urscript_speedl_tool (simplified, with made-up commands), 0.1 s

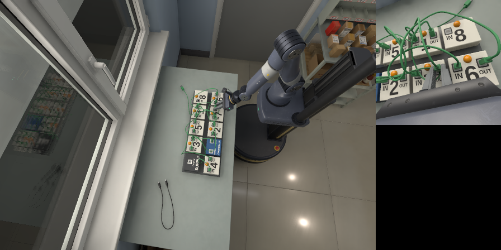R 183 1086 575, -62 78 3, 7 1 100, 15. Base. Camera 1935, -1 93 38, 100 1 0

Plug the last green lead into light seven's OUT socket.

speedl(in_tool([0.001, 0.003, -0.005, 0.00, 0.00, 0.00]), a=5)
rq_move(255)
set_base([0.000, 0.000, 0.00])
